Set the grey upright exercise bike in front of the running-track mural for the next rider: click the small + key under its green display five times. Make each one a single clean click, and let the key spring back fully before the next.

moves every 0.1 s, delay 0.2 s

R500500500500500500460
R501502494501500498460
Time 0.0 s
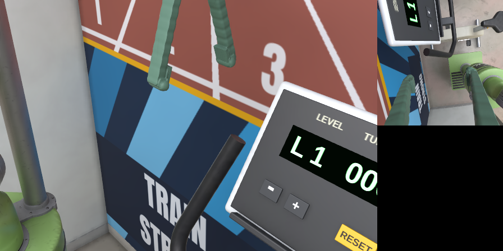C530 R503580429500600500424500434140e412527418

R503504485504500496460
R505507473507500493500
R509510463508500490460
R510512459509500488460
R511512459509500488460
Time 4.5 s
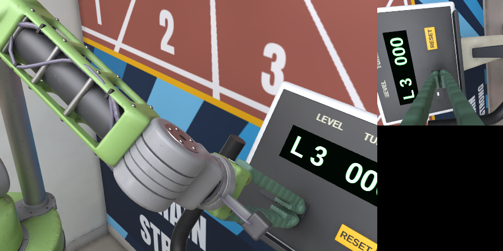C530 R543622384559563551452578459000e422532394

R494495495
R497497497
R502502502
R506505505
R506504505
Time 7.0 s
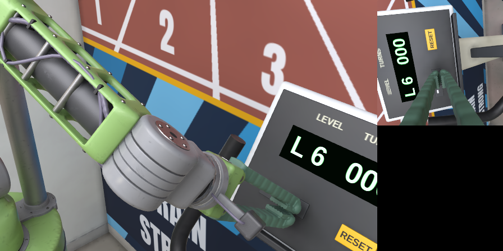C530 R537617379559563551452578459000e418531394

R468474472500500500540
R468474473500499500540
R473478478500499501540
R480484483500499501540
R489492491500500501540
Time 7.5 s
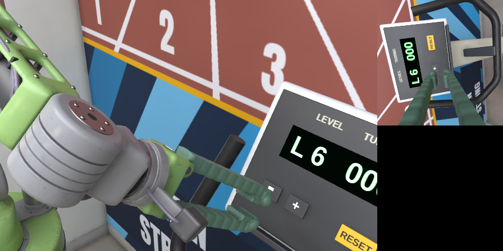C530 R521603365559563551453578459025e410529394

R497497497500500500540
R500500500500500500540
R501501500500500500540
R500500500500500500540
R500500500500500500540
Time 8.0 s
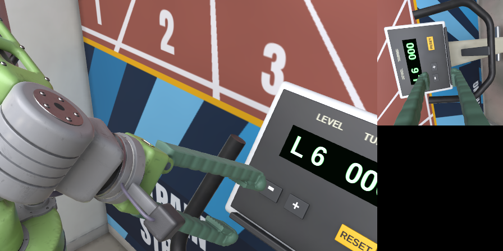C530 R518601363559563550452578459070e409529394

R500500500500500500540
R500500500500500500540
R500500500500500500540
R500500500500500500534
hold
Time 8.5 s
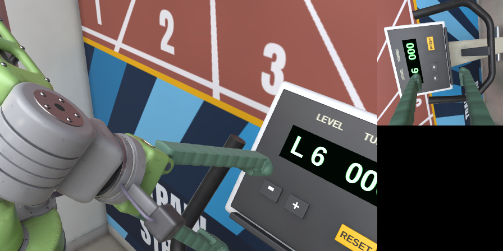C530 R518601363559563550452578459119e409529394

R500500500
hold
hold
hold
hold
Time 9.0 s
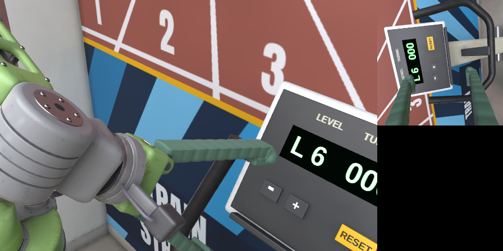C530 R518601363559563550452578459140e409529394

hold
hold
hold
hold
hold
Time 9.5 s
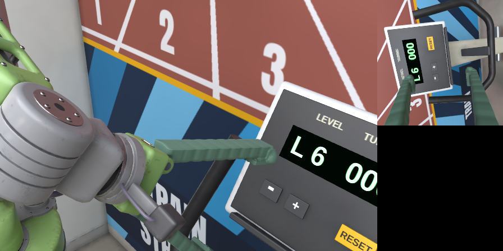C530 R518601363559563550452578459140e409529394

hold
